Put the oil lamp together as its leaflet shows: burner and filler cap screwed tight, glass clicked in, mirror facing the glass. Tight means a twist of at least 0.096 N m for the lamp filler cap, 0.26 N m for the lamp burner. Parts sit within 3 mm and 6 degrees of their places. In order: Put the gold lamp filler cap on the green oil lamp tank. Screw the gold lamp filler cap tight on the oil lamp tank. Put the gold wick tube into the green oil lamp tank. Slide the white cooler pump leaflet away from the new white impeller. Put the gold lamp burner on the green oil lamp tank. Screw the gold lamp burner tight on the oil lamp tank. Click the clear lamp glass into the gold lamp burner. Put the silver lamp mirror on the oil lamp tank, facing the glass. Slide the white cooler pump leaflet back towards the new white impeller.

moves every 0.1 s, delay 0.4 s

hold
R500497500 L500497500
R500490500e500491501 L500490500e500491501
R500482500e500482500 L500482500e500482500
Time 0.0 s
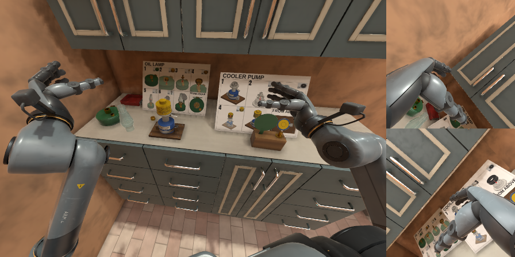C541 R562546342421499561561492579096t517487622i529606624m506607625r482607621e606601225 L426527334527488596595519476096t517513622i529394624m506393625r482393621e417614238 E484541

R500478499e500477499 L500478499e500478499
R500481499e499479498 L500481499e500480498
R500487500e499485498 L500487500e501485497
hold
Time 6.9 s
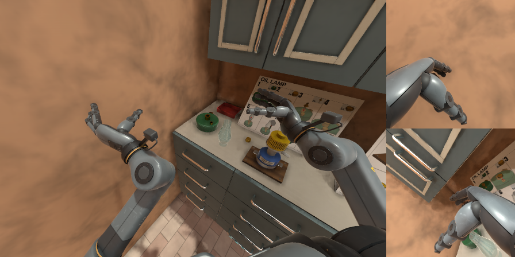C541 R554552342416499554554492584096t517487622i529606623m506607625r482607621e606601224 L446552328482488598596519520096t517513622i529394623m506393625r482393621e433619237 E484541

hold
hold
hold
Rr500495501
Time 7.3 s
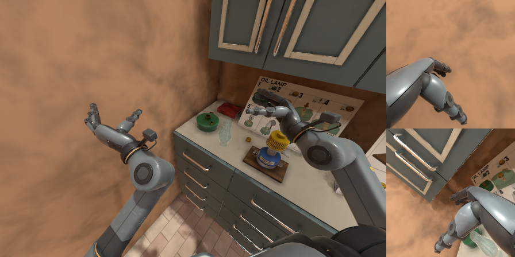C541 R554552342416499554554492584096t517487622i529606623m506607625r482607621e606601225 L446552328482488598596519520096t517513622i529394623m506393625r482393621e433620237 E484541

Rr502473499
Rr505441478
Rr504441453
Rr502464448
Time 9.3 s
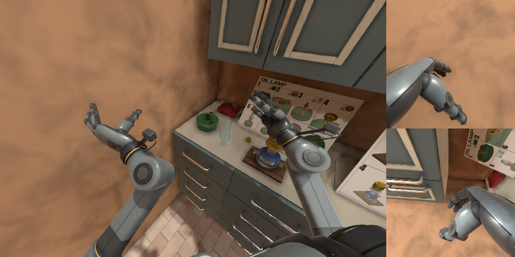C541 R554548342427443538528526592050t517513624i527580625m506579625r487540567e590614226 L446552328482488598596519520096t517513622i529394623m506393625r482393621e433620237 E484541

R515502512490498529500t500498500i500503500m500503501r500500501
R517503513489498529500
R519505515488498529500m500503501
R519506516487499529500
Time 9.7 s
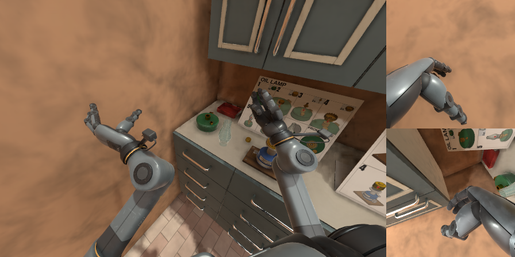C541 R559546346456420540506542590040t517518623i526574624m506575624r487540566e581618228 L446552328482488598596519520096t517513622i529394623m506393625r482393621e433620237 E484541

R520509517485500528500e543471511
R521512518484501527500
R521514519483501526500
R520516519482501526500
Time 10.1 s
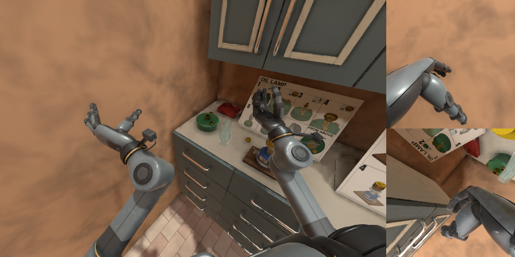C541 R568548353490416553482554582043t517517623i526576624m506577625r487540567e593613230 L446552328482488598596519520096t517513622i529394623m506393625r482393621e432620237 E484541

R520518519480502525500
R520520518479502524500
R520523517479502523500
R519526517478502523500
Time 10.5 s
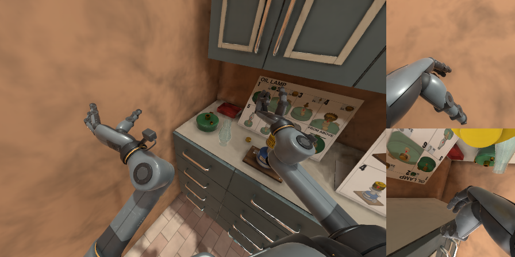C541 R578554361521433571459560568043t517517623i526576624m506577625r487540567e608602235 L446552328482488598596519520096t517513622i529394623m506393625r482393621e432620237 E484541

R517527516477503522500
R515529514476503521500
R514531512475502520500e512470515
R512533510474502519500e509471517
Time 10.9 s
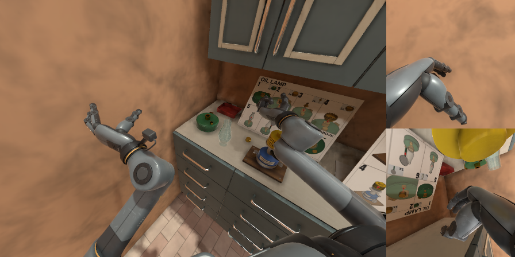C541 R587565369541469586439560551043t517517623i526576624m506577625r487540567e618590241 L446552328482488598596519520096t517513622i529394623m506393625r482393621e432620237 E484541

R510533507474502518500
R507533504474503518500
R504534502473503517500
R501532499472502516500 L500500500
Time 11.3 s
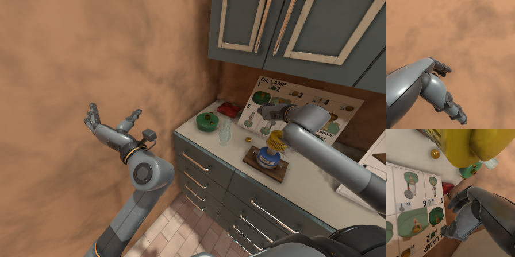C541 R594580375546513588423554533043t517517623i526576624m506577625r487540567e624577248 L446552328482488598596519520096t517513622i529394623m506393625r482393621e432620237 E484541

R497530497472502516500
R493528495472502516500
R490524493472501516500
R486519493473501516500
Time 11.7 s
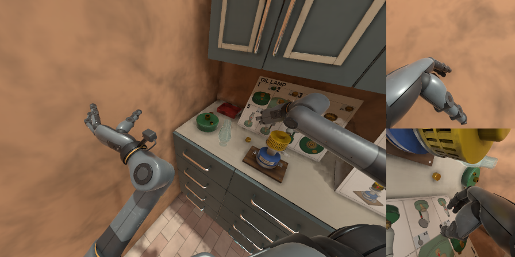C541 R596596377541556572411543517043t517517623i526576624m506577625r487540567e626566256 L446552328482488598596519520096t517513622i529394623m506393625r482393621e432620237 E484541

R481513494474501515500
R478507496476501514500
R477501499480501513500
R478498501484500511500
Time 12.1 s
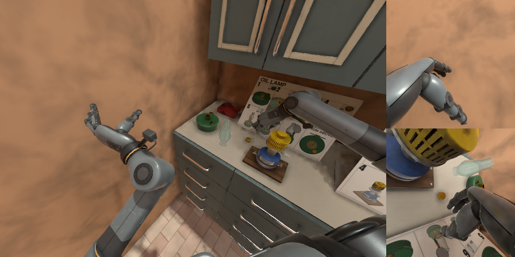C541 R592608373525588541404526503043t517517623i526576624m506577625r487540567e624560268 L446552328482488598596519520096t517513622i529394623m506393625r482393621e432620237 E484541

R482496502489500508500
R487496502492500505500
R493498501496500503500
hold
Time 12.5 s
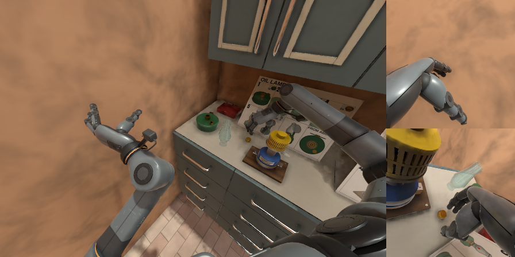C541 R582611371507599510400507499043t517517623i526576624m506577625r487540567e617565282 L446552328482488598596519520096t517513622i529394623m506393625r482393621e432620237 E484541

hold
hold
R501511501t500501500
R500522503t500507500i500497500m500496499r500500499
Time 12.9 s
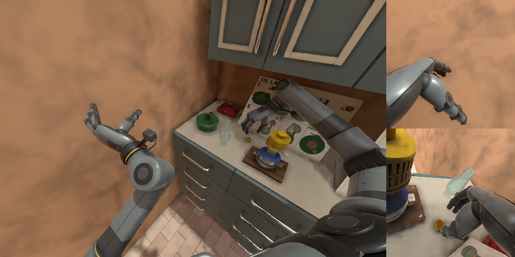C541 R577610371500600500400500498043t517517623i526576624m506577625r487540567e612568288 L446552328482488598596519520096t517513622i529394623m506393625r482393621e433620237 E484541

R499527503t500502500i500498500m500497499r500500501
R499524502t500506499i500497500m500496499r500500499
R500521500t501514497i499493499m500493498r500500497
R500517500t500502500i500499500m500499500r500500499
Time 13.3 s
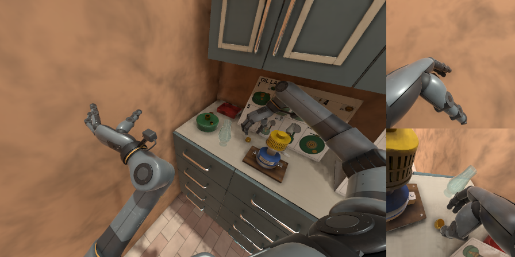C541 R577613371500600500400500498043t517518623i526576624m506577625r487540567e612568288 L446552328482488598596519520096t517513622i529394623m506393625r482393621e432620237 E484541

R500510500t500495501i500501500m500502501r500500501
Rt499490502
R500500500
Rt500498500
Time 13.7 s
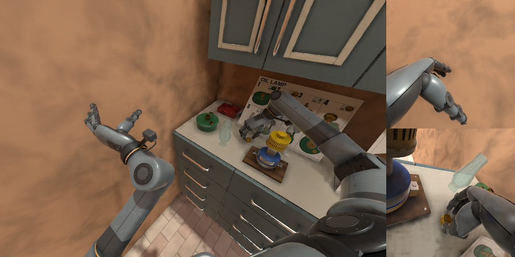C541 R577623372500600500400500498026t517528622i526571624m506571623r487540565e610573289 L446552328482488598596519520096t517513622i529394623m506393625r482393621e432620237 E484541

hold
hold
Rt500506500i500496500m500495500
Rt500511500i499490500m500489500
R500499499t500505500i500495500m500495500
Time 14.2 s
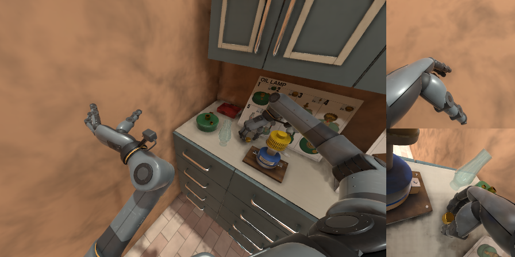C541 R577625372500600500400500498037t517520623i526573624m506574624r487540566e610574289 L446552328482488598596519520096t517513622i529394623m506393625r482393621e432620237 E484541

Rt501509498i500496499m500496498r500500499
Rt502522493i499491497m500491496r500500497
Rt504534486i499483495m500484493
Rt504533485i499482494m500483493r500500497
Rt504532485i498481494m500483493r500500497
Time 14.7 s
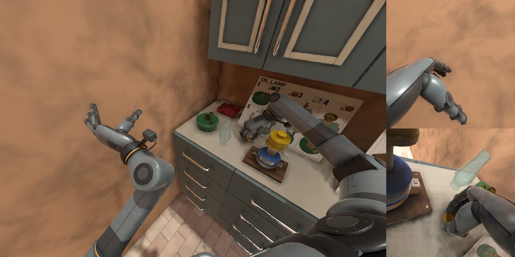C541 R577625372500600500400500498023t517527623i525567624m506567625r487540566e610574289 L446552328482488598596519520096t517513622i529394623m506393625r482393621e432620237 E484541

Rm500482493
Rr500500497
Rt504530487m500483493r500500497
Rt503528488i499483494m500484493
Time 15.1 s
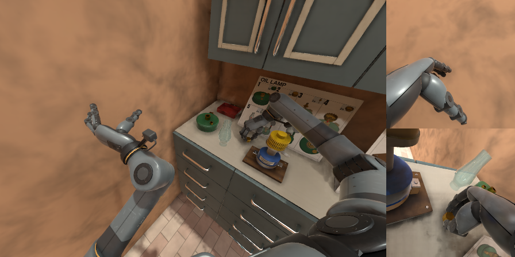C541 R577625372500600500400500498017t517532622i525566624m506566623r487540563e610574289 L446552328482488598596519520096t517513622i529394623m506393625r482393621e432620237 E484541

Rt503526490i499484495m500485494r500501498
Rt503524491i499486495m500487494r500501498
Rt503522492i499486496m500487495
Rt503522492i499487496m500488495r500501499
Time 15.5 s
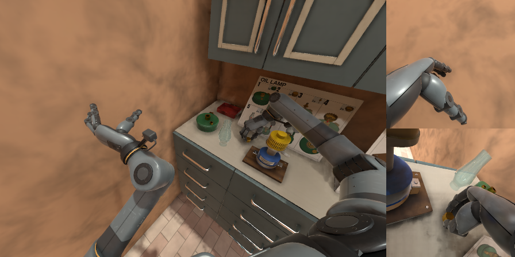C541 R577625372500600500400500498017t517532622i525566624m506565624r487540559e610574289 L446552328482488598596519520096t517513622i529394623m506393625r482393621e432620237 E484541

Rt503521492i499488496
Rr500502499 Lt505497501i500498499
Lt534477502i501491496m500492499r500497499
Lt557447490i503475485m500480496r499488495
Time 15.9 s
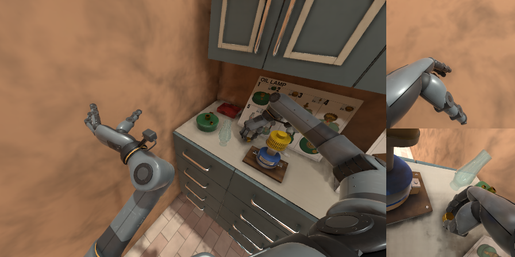C541 R577625372500600500400500498018t517531623i525565624m506565624r487541557e610574289 L446552328482488598596519520096t517513622i529394623m506393625r482393621e432620237 E484541

Lt554420470i504466476m500466486r498476488
Lt518411454i503472477m500469484r497473484
Lt488432461i502484485m500479486r497476482
Lm500489491
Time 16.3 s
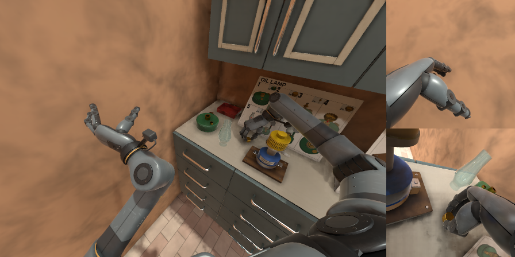C541 R577625372500600500400500498018t517531623i525565624m506565624r486543556e610574289 L446552328482488598596519520096t537502624i529390622m506389624r482391621e432620237 E484541

Lt484486493i501496495m500493493r499492492
Lt491494498i500497496m500495495r500497497
R500495500t503525491i499487496m500488495 L504502501498502502500i500497496
R499486500i499486496m500487495 L510507504495505506500
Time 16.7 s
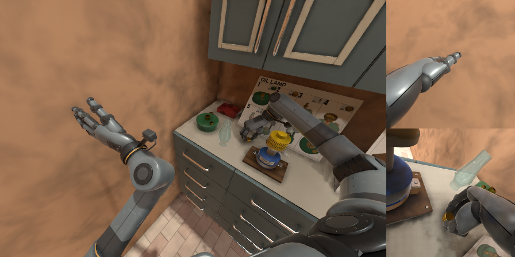C541 R577625372500600500400500498018t517531623i525565624m506565624r486543556e610574289 L446552328482488598596519520032t571406578i533360600m506353608r479361602e432620237 E484541

R499478500500501500500t503525490 L517513507492509510500
R500475500499503501500 L522517510489513514500
R501479502497507503500 L525520512487516517500i500498498
R501487505496511506500t503524491i499487496m500488495 L526522515486518518500
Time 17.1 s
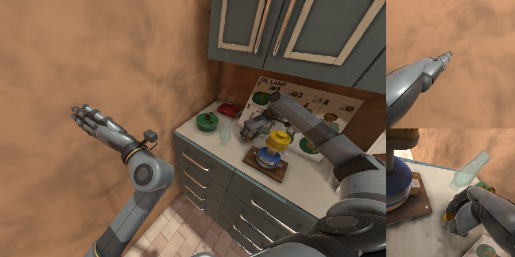C541 R577623372500600500400500498018t517531623i525565624m506565624r486543556e610574289 L447553329484490598596522517027t559397574i533359599m506347602r478356597e432620237 E484541

R500493506494515508500 L525523517485518519500i500498498e475492498
R498495506493519509500t502523492 L524523518485518519500i500498497e475489503
R497495506493521509500 L522523518485518519500e476488507
R496495506493521508500 L521523519485518519500e477485511
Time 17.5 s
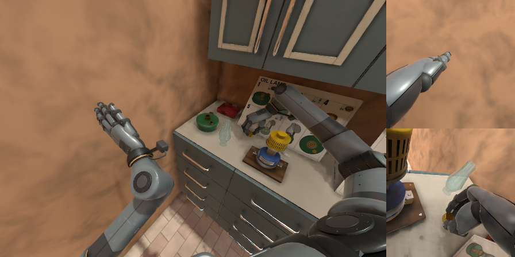C541 R577614373497600497400497505018t517531623i525565624m506565624r486543556e611571289 L458561334504505600590543494027t558397574i533358598m506347602r478356597e426619233 E484541

R494495507493521507500 L521523521485519518500i500498498e478482516
R492494509493522506500t503522492i499488496m500489495 L520524522485519518500i500499498e478478520
R491495511492522505500 L519524523485519518500i500498498e478474525
R490495512492522504500 L518523523485519518500i500500499
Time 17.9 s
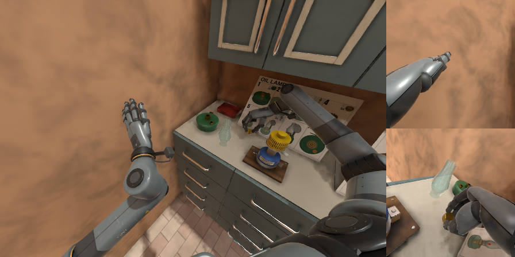C541 R576611375482598490407487534018t516531623i525565624m506565624r486543556e612571287 L468572342525531592569561461028t558397574i533358597m506347602r478356597e416615234 E484541

R487494513492522502500 L517524524485519518500i500501501
R485493514492522500500e503489500 L517524525485519518500i500501501
R483493515493522499500e502487503 L517524525485520518500
R481494515494523497500 L516524525485520518500
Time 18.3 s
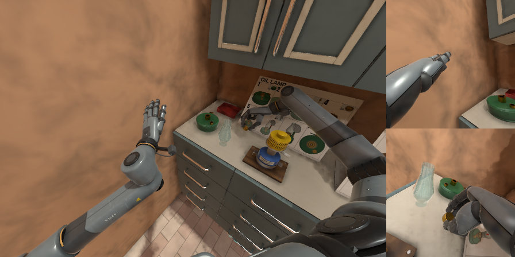C541 R572609379471595486424486563018t516531623i525565624m506565624r486543556e614571285 L477583351535558573537563432028t558397574i533356595m506347602r478356597e407606242 E484541

R479493515494523495500 L515523526485520518500
R477493514494522494500 L514523525486520517500
R475494512495522492500 L513522524487519517500
R473495510497522491500 L512521522488518516500
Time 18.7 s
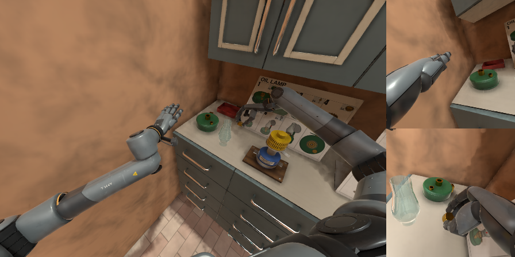C541 R565606385467593485449495586018t517531623i525565624m506565624r486543556e615567285 L485595361534581547498551414028t558397574i533357596m506347602r478356597e401590257 E484541

R471494508498522491500 L510518520489517514500
R470494507499522490500 L508515516491514513500
R469495505500522490500 L506511512494511510500
R468495502501521490500 L504509509496508508500
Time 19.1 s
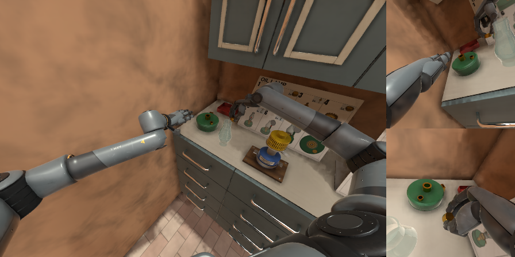C541 R555604391472595487479507598018t517531623i525565624m506565624r486543556e612563290 L490606370520596521463527411028t558397574i533357596m506347602r478356597e405570273 E484541

R469496500501520490500 L502505506497505505500e516492508
R472497498501518491500 Le508493505
R475498498502515492500 L500500500
R479498497502512493500
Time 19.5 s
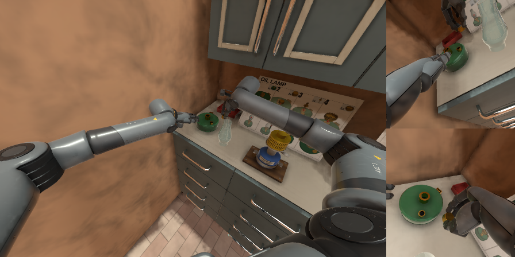C541 R543602393483598494513509599018t517531623i525565624m506565624r486543556e604565298 L493613376506600506443509418028t558397574i533357596m506347602r478356597e416558284 E484541

R483498498501510495500
R487499498501508496500 L501500500
R492499499501505497500
hold
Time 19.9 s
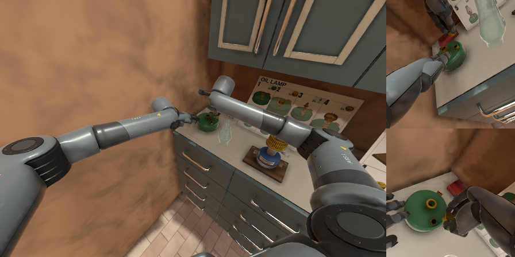C541 R532601393495600499538503593018t517531623i525565624m506565624r486543556e593568308 L493614377503600504440505420028t558397574i533357596m506347602r478356597e421556286 E484541

hold
R500500500
hold
R499506500 L501503501500501500500
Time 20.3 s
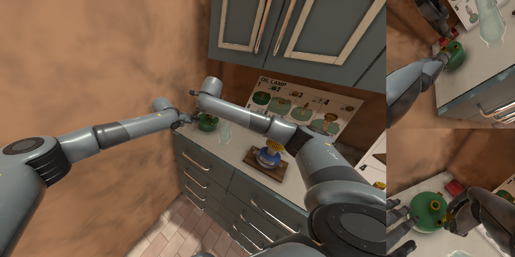C541 R527600393500600501547499588018t517531623i525565624m506565624r486543556e585569312 L493614377503600504440505420028t558397574i533357596m506347602r478356597e421556286 E484541

R499517501 L505508503
R500522501499501500500 L507512505500501500500
R500518501 L507513505500501500500
R500512500 L504511503500501500500
R501508500 L502510501
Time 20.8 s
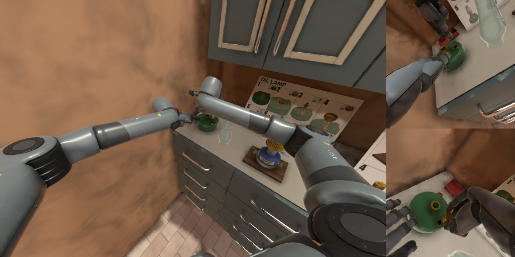C541 R527601393500600501547499588018t517531623i525565624m506565624r486543556e585569312 L493614377503600504440505420028t558397574i533357596m506347602r478356597e421556286 E484541

R501505500 L499509500
R501504501e502499499 L499510499
R501505501e502497500 L498512499
R501505501t504523492m500489496e502500499 L498514499
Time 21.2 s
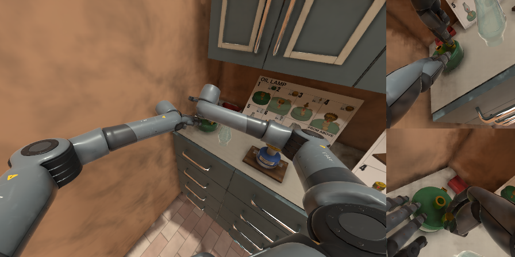C541 R527609393500600500547500588018t517531623i525565624m506565624r486543556e584572311 L496619379503600504439505421028t558397574i533357596m506347602r478356597e425559287 E484541

R501505501 L498513499m500504505
R502505501 L499511500i500502503m500506507
Li500503504
hold
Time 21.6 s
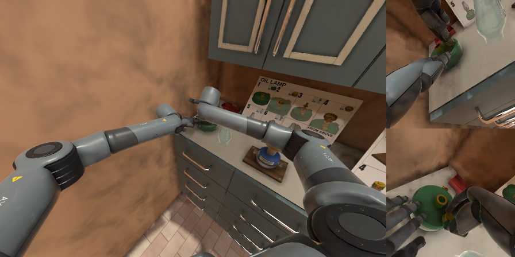C541 R527611394500600500547500588018t517530623i525565624m506565624r486543556e585572311 L496622380504600506439507421030t558397574i533356595m506343597r478356597e426561288 E484541

Li500503503
R502503501 Lm500507509
R502501502 Li499504504m500508510
R502499502 Li499505506m500509510
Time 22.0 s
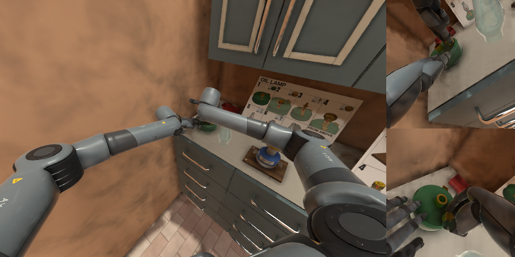C541 R528611394500600501547500588018t518531623i525565624m506564624r486543556e585572312 L496623380506600508438510422031t558397574i534355594m506342595r478356597e425563287 E484541

R503498502 Lm500510512
R503499502 Lm500510512
R502501502 Li499506506m500510512
R502503502t501523492i499487496m500490496 Li499506506m500512513
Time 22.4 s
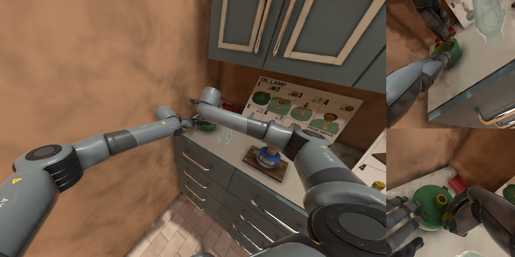C541 R528611394500600500547500588018t518530623i525565624m506564624r486543556e585572312 L496623380506600508438510422031t558397574i534355594m506343595r478356597e425563287 E484541

R502504502 Lm500513514
R502505502 Lm500514515
L497511498m500514515
Li499504505m500515515
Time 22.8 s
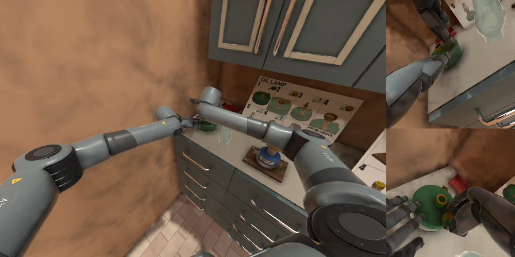C541 R528611394500600500547500588018t518530623i525565624m506564624r486543556e585572311 L496623380506599508438510422030t558397574i533357595m506344597r478356597e425563287 E484541

Lm500515515
Rt501522492i499488496m500491496 Li499504506m500516516
R502503502 Lm500516516
R502501502 Lm500517516
R502499502 Li499508508m500517516
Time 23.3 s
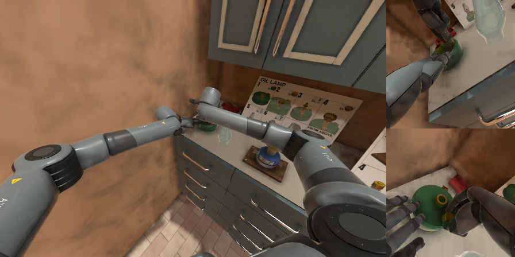C541 R528611394500600500547500588018t518530623i525565624m506564624r486543556e585572312 L496623380506599508438511422029t558397574i533358596m506345598r478356597e425563287 E484541

R503498502 Li499508508m500517516
R503499502 L497512498i500503503m500517516
R503501502 Li500502502
R503503502 Li500502501
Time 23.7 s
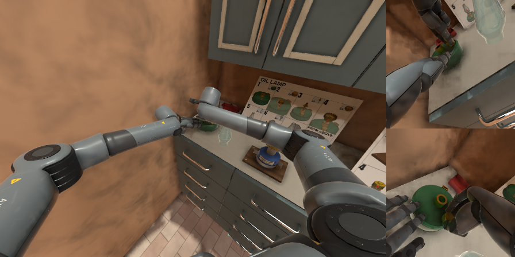C541 R528611394500600500547500588018t518530623i525565624m506564624r486543556e585572312 L496622380507599509438511422028t558397574i533358598m506346600r478356597e425563287 E484541

R503504502t501523492m500490496
R503505502
Rt501524491i499488496 Li500502502m500518516
Lm500518517
hold
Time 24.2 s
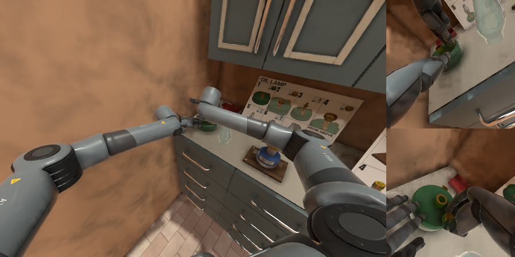C541 R528611394500600500547500588018t517530623i525565624m506564624r486543556e585572311 L496622380507599509438511422028t558397574i533358598m506346600r478356597e425562287 E484541

Li500501502
R503503502 Li500502502m500519517
R503501502 Li500501502
R503500502 Li500501501
R504499502 Lm500520517
Li500503502
R503501502 Li500501500m500520517
R503503502 Lm500520518
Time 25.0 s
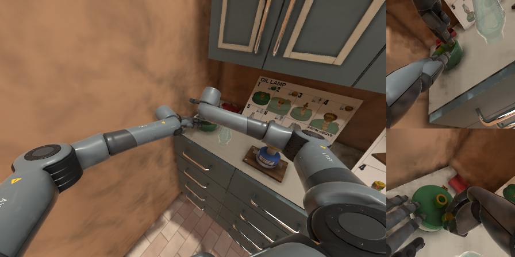C541 R528611394500600500547500588018t517530623i525565624m506564624r486543556e585572312 L496622380507599509438511422028t558397574i533358598m506346600r478356597e425562287 E484541

R503504502
R503505502
Li500500501
hold
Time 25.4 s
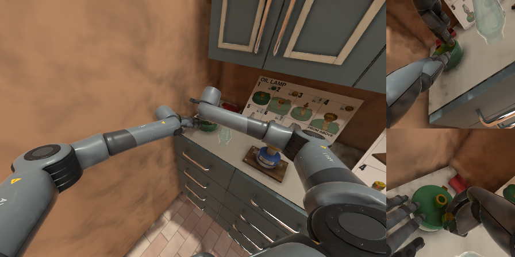C541 R528611394500600500547500588018t517530623i525565624m506564624r486543556e585572311 L496622380507599509438511422027t558397574i533359598m506347601r478356597e425562287 E484541

Lm500521519
hold
R503504502500505500500t502527489i499486495m500489495 Lm500522519
R502503502500513500500t502528489
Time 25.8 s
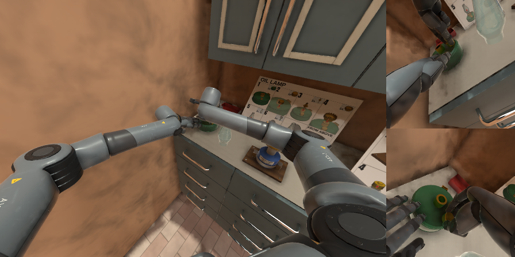C541 R528611394500600500547500588018t517530623i525565624m506564624r486543556e585572312 L496622380506599509438511422028t558397574i533358597m506346600r478356597e425562287 E484541

R501502502499527500500m500488495 Lm500522519
R501501502499542500500e460501515
R501501502499550499500 Li500500499
R500502501499549499500e453487515 Lm500522519
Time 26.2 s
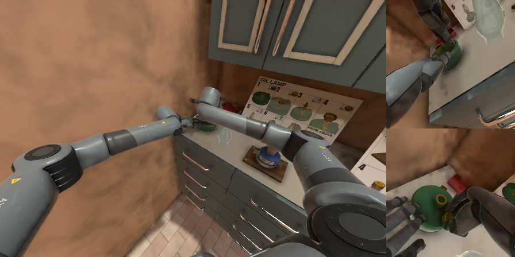C541 R528611394499600501552500586018t517530623i525565624m506564624r486543556e584573312 L496622380506599509438511422028t558397574i533358597m506346601r478356597e425562287 E484541

R500502501500547500500e461466517
R501502501500545500500t503527490m500489495e463455515 Li500499500
R502501502500544500500e454462509
R502500502500531500500
